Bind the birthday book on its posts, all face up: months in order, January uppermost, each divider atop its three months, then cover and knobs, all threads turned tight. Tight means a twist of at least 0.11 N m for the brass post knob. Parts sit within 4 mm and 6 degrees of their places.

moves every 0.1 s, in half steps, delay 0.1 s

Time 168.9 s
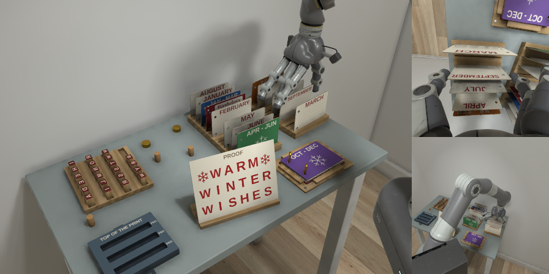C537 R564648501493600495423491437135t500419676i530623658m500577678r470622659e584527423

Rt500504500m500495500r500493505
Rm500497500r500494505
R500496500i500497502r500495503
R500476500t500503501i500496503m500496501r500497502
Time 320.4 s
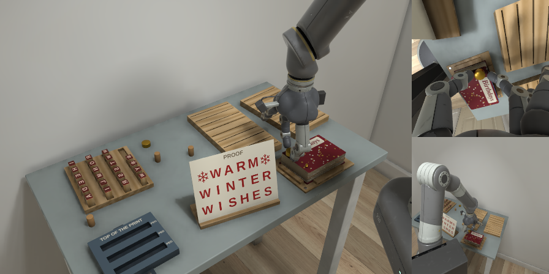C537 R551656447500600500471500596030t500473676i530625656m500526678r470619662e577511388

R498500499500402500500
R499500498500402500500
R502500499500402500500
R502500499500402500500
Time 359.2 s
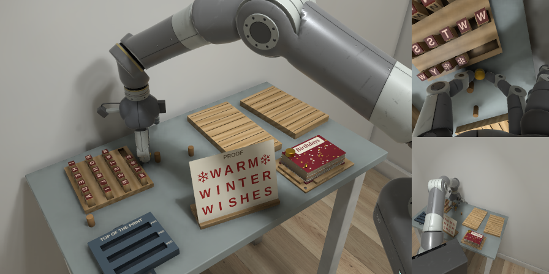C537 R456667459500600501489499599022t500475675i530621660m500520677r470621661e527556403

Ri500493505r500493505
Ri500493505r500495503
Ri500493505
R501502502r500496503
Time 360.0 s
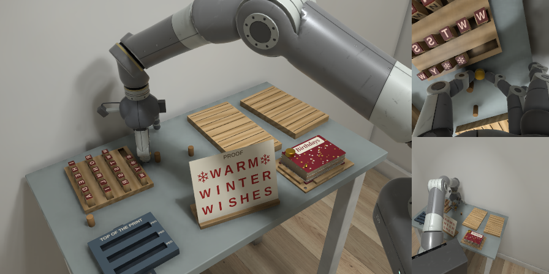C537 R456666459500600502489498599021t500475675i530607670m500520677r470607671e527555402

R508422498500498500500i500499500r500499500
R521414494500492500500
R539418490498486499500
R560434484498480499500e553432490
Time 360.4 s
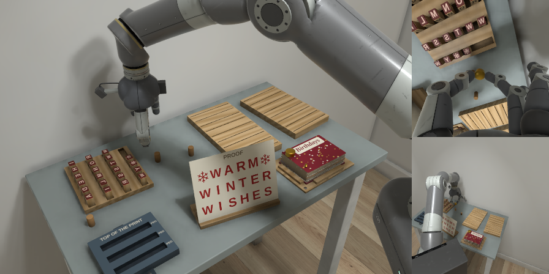C537 R458650459499600502487498599021t500475675i530605671m500520677r470605671e532546400

R582454480499474498500
R599470474499468498500
R604486471498466499500
R605498473498466499500
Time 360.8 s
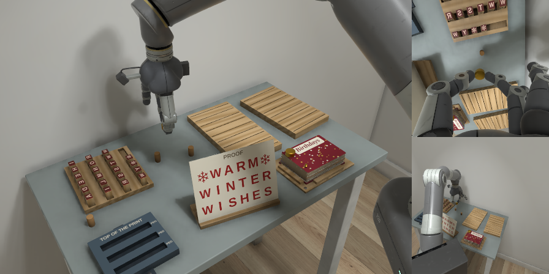C537 R475639454499600502468498595021t500475675i530605671m500520677r470605671e546530396

R606502472497466497500
R606500472497466497500
R605500473499466498500
R605500473499466498500
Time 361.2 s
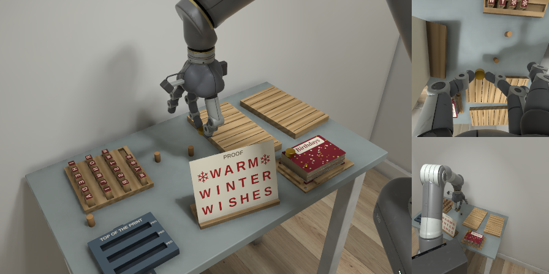C537 R498639448499600500444499583021t500475675i530605671m500520677r470605671e561518391

R606500470499466498500
R606500472499466498500
R605500473499466498500
R605498473499466498500
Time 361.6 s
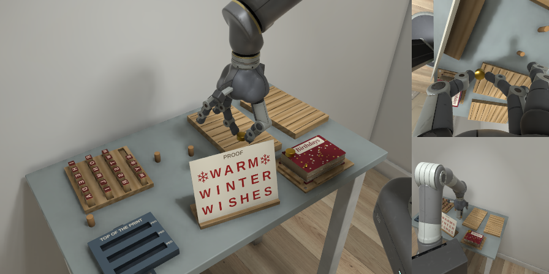C537 R522639442499600501424499565021t500475675i530605671m500520677r470605671e577510384

R605498473499466498500
R605500473499466498500
R601500474499468496500
R585508483499474496500
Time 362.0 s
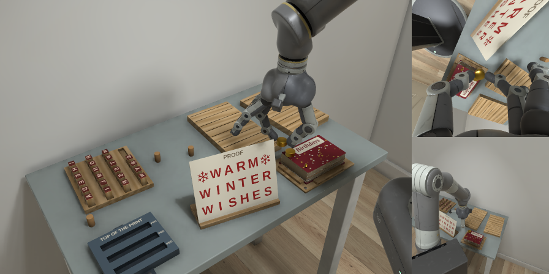C537 R545639435499600501410499543021t500475675i530605671m500520677r470605671e591506375

R556524498499484498500
R528532510499492498500
R509524510
R502510506
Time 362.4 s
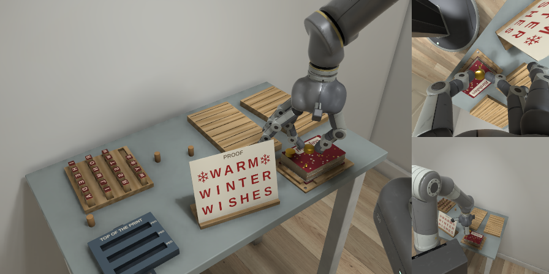C537 R558643434499600500404499529021t500475675i530605671m500520677r470605671e595505373

R501504502
hold
hold
hold
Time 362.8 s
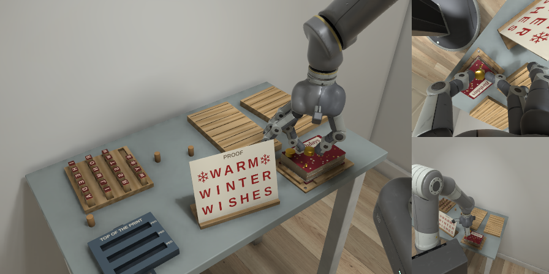C537 R559645435500600500404500529021t500475675i530605671m500520677r470605671e594506375

R498518501
R498538501t500505499i500498501m500494499r500498501
R498542501i500495503m500494498r500495503
R500532500i500493504m500493498r500493504
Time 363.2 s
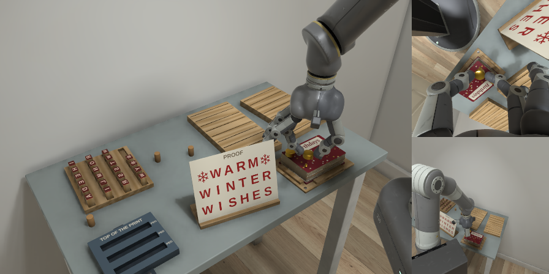C537 R558649435500600500404500530021t500476675i530605671m500520677r470605671e591506378

R501520498t500505499i500493504r500493503
R499510498i500494503r500495502
R500508500t500506498m500492498r500497502
R500506500500506500500
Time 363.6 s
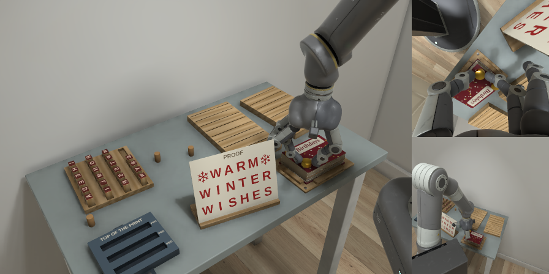C537 R558654435500600500404500530020t500476676i530597675m500520678r470596675e588507381

R500504500500542500500
R499502502500580500500
R499502502500598500500
R500502500500602500500
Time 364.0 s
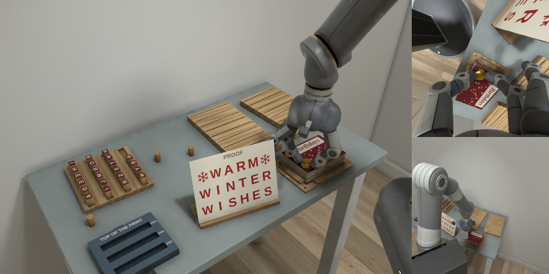C537 R558655435500600500418500557020t500477675i530596676m500519678r470596676e587508382

R499502498500602500500
R502502499500602500500
R502502499500602500500
R502502499500602500500
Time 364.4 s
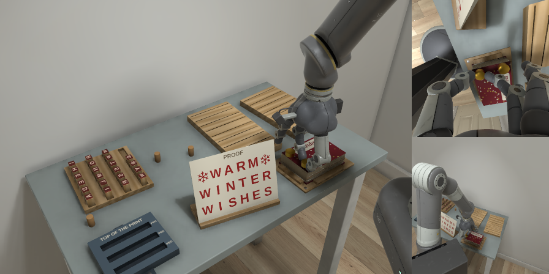C537 R558655435500600500481500598020t500477675i530596676m500519678r470596676e585508381

R502502501500602500500
R502502501500600500500
R502502499500600500500
R500502500500602500500
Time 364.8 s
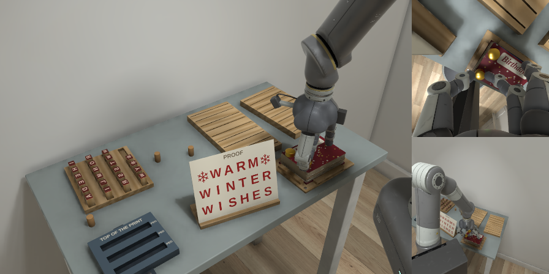C537 R559655435500600500554500584020t500476675i530596676m500519678r470596676e584508380

R500502500500602500500e496500499
R501502498500602500500
R501502498500600500500
R501502498500600500500
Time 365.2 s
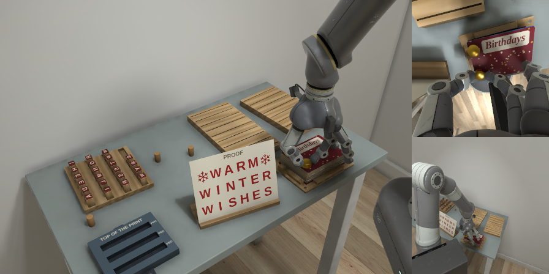C537 R559655435500600500597500523020t500477675i530596676m500519678r470596676e583508379

R501502498500602500500
R499500498500596500500
R499500498500558500500
R499502498500520500500
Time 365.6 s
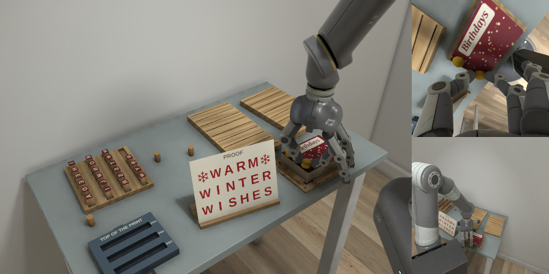C537 R559655435500600500587500451020t500477675i530596676m500519678r470596676e580508378

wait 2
Rt500504499i500499500m500494498r500499500
Rt500501500m500498500r500499500
R499500498t500499500i500501500m500501500r500501500
Rt500498500i500501500m500502500r500501500
R500500500t500497500m500503500
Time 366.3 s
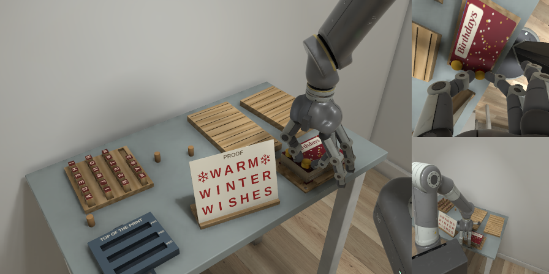C537 R559655435500600500582500443021t500476676i530595676m500520678r470595676e580508377

Rm500503500
Rt500498500
Rt500499500i500512494m500503500r500512493
Ri500517490r500520488
R500500500500502500500i500516490r500520487
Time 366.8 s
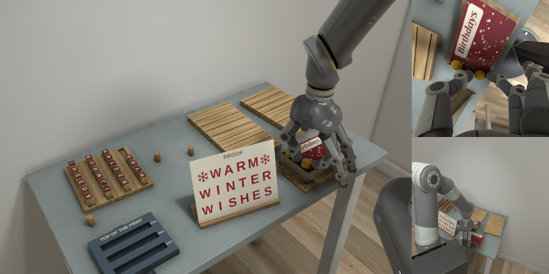C537 R559655435500600500582500443029t500473676i530602673m500524678r470602673e580508377

R500500500500496500500i500515489r500516489
R500496500500458500500i500513491r500510492
R500492500500418500500i500510493r500507494
R501490502500402500500
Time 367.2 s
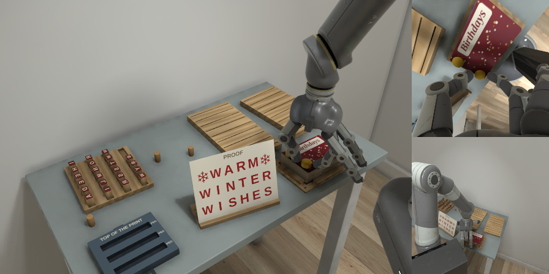C537 R559654435500600500593500462030t500473676i530621660m500525678r470621660e581508377

R501490502500400500500i500502498
R501490502500402500500
R500490500500402500500i500502498
R500494500500400500500i500504496
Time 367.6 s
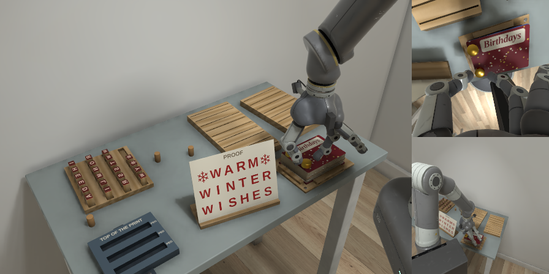C537 R559652435500600500593500537030t500473676i530622660m500525678r470624657e585507377

R498498501500402500500i500504496
R498500501500402500500
R500500500500400500500i500504496
R500500500500400500500i500503497
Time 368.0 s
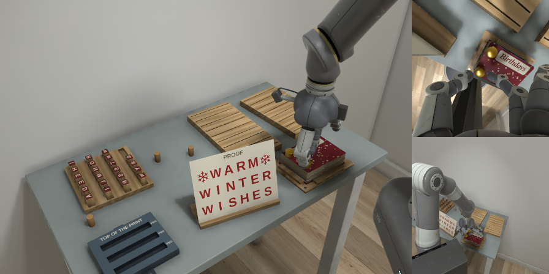C537 R558652435500600500542500591030t500473676i530622660m500525678r470624657e586507378

R498500501500402500500
R500504500500402500500
R499508498500402500500
R499510498500400500500
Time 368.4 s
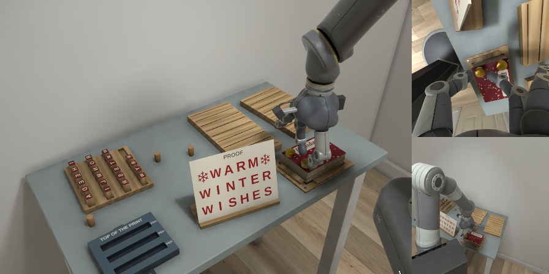C537 R558652435500600500468500595030t500473676i530621660m500525678r470624657e587507379

R500510500500400500500
R500510500500402500500i500503497
R500510500500408500500t500504500m500496500
R500506500500440500500t500512500m500488500
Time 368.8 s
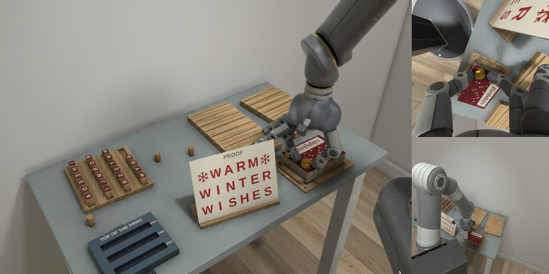C537 R558655435500600500412500547030t500473676i530621661m500525678r470624657e586507381

R500500500500478500500t500501500m500497499
Rt500504498i500502498m500494497r500497503
R500500500500510500500t500507496i500499501m500488494r500493506
R500500500500544500500t500511496i500495504m500485494r500493506
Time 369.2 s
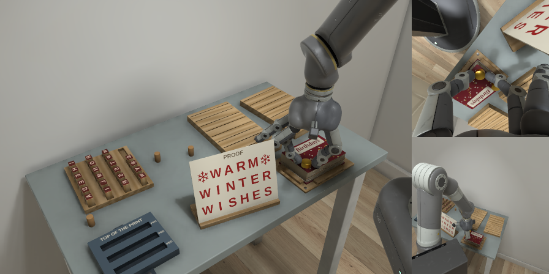C537 R558655435500600500405500530021t500476676i530619662m500520677r470623658e586508381

R500500500500580500500i500493505r500492506
R500500500500596500500i500493505m500485495r500492506
R501498502500600500500t500510497i500493505r500492506
R501500502500600500500i500492505r500492505
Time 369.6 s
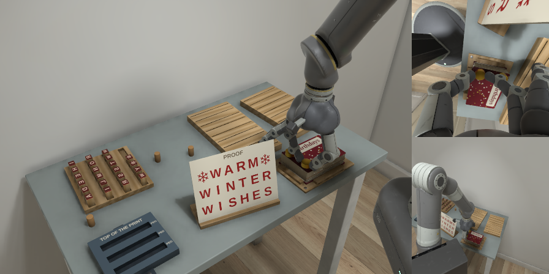C537 R558655435500600500438500579019t500477675i530612667m500520677r470613666e585508381

R500500500500598500500r500492505
R502500499500600500500r500492505
R502500499500600500500i500496502r500492504
R502500499500600500500i500496502
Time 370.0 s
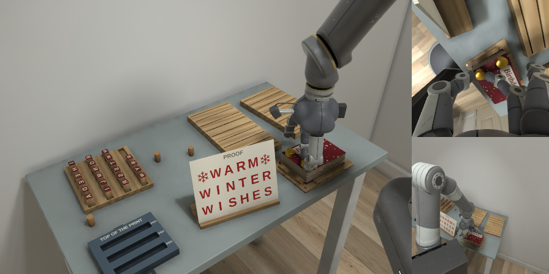C537 R558655435500600500510500599019t500477675i530604672m500520677r470604672e584508380

R502500499500600500500i500496502r500496502
R502500499499600498500i500496502r500496502
R502500499499600498500
R500500500500600500500i500497501e499500496
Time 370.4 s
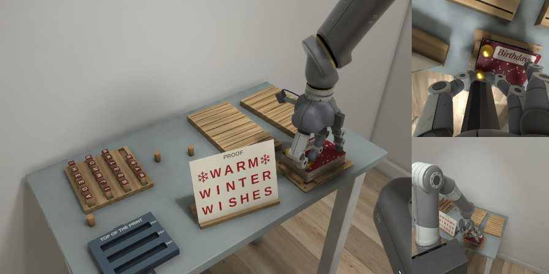C537 R559655435500600500576500565019t500477675i530600674m500520677r470597675e582508379

R499500498500600500500
R501500498500600500500i500497501r500498500
R499500498500600500500
R499500498500600500500
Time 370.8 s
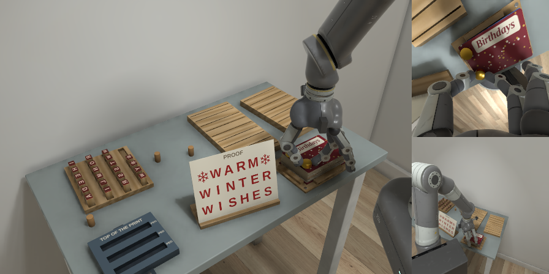C537 R559655435500600500600500494019t500477675i530596676m500520677r470594676e580508378

R499500498500592500500
R499500498500556500500
R500500500499518498500
R500500500
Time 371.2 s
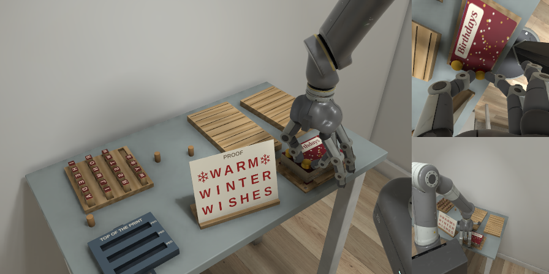C537 R559655435499600500582500443019t500477675i530596676m500519677r470594676e578509376

R500500500500500500500
hold
Rt500508497m500489496
Rt500503499m500496499
Rt500499500m500501500
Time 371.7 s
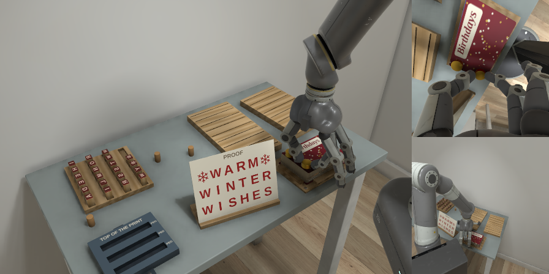C537 R559655435500600500582500443021t500476676i530596676m500521678r470594676e578509376

Rt500498500m500502500
Rt500497500m500503500
hold
Ri500502499m500502500r500502499
Rt500499500i500513493r500513494
Rt500499500i500519489m500502500r500520489
Ri500520488
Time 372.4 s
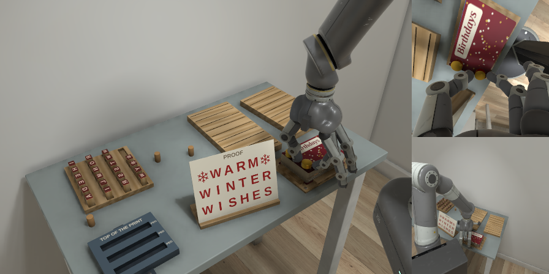C537 R559655435500600500582500443027t500473676i530603672m500524678r470602673e578509376

R500498500500494500500i500516489r500515489
R500496500500458500500i500510492r500511492
R500492500500420500500i500505495r500509494
R501490502500404500500i500503497r500506496
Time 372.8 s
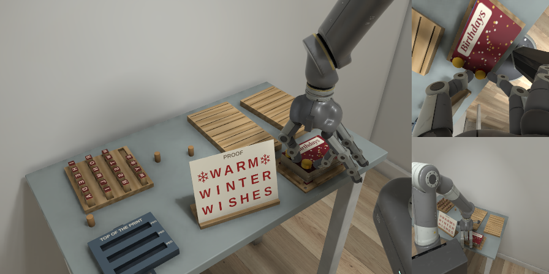C537 R559655435500600500593500462029t500473676i530622660m500525678r470621660e579508376

R501490502500400500500i500505496
R500490500500400500500i500505496
R500490500500402500500r500501499
R500494500500402500500
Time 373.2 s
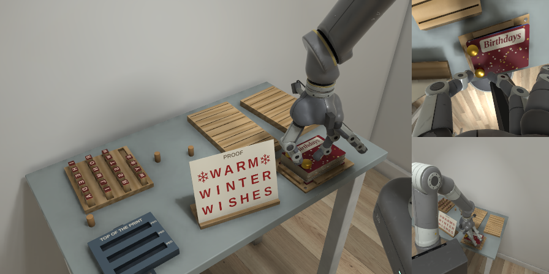C537 R559652435500600500593500537029t500473676i530625657m500525678r470624657e583507377

R498498501500400500500
R498500501500400500500
R500500500500402500500
R500500500498402501500
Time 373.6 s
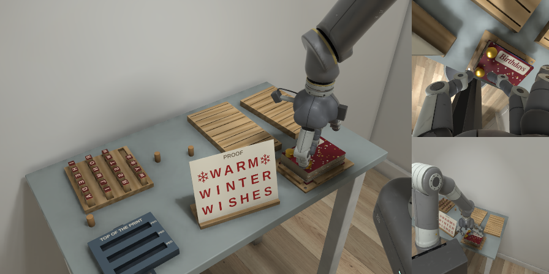C537 R558652435500600500541500591029t500473676i530623658m500525678r470625657e585507377

R500502500498402501500
R498504501500400500500
R500508500500400500500
R499510498500402500500
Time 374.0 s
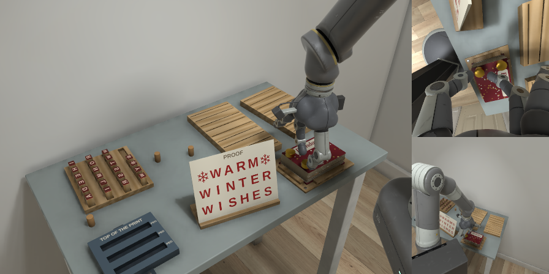C537 R558652435500600500467500594029t500473676i530623658m500525678r470625657e586507378

R499510498500402500500
R500508500500400500500
R500508500500408500500t500504500m500497500
R500506500500442500500t500511500m500489500
